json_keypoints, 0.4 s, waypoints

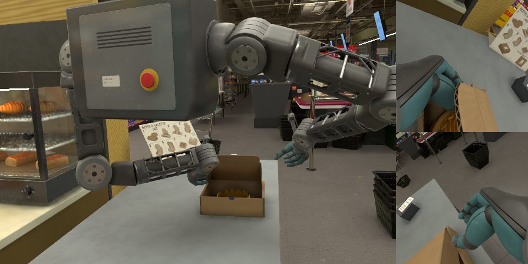R 516 -220 1029, 28 78 -56, 84 -48 -25, 37, tips 15 21 124, 21 73 126, 5 73 125, -12 74 121. L 434 56 959, 88 -10 -46, 9 -92 39, 0, tips 15 -38 123, 20 -52 124, 5 -54 124, -12 -53 120. Base. Camera -685 -467 1344, 88 43 -17, 44 -90 -4
{"right": {"points": [482.7, -314.3, 1095.6, 492.1, -206.9, 1035.8, 539.8, -234.0, 1021.5], "thumb": [15.1, 21.3, 124.2], "index": [21.0, 73.0, 125.6], "middle": [4.5, 72.9, 125.3], "ring": [-12.4, 73.5, 121.2]}, "left": {"points": [328.1, 68.2, 1013.9, 434.9, 46.5, 962.7, 433.1, 64.8, 955.0], "thumb": [15.0, -38.3, 123.0], "index": [19.9, -52.0, 123.8], "middle": [4.7, -54.0, 124.0], "ring": [-12.1, -53.2, 120.0]}, "base": [0.0, 0.0, 0.000]}

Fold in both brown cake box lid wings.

{"right": {"points": [491.1, -309.4, 1105.2, 479.9, -198.2, 1042.0, 560.4, -237.7, 1024.3], "thumb": [14.9, -2.8, 124.2], "index": [21.0, 97.0, 125.6], "middle": [4.6, 90.9, 126.3], "ring": [-12.4, 94.5, 122.2]}, "left": {"points": [328.0, 68.5, 1013.2, 434.9, 46.2, 962.5, 433.2, 64.5, 954.7], "thumb": [15.5, -59.6, 114.4], "index": [20.3, -38.9, 119.0], "middle": [4.8, -43.9, 120.1], "ring": [-11.0, -47.3, 117.6]}, "base": [0.1, 0.0, 0.000]}
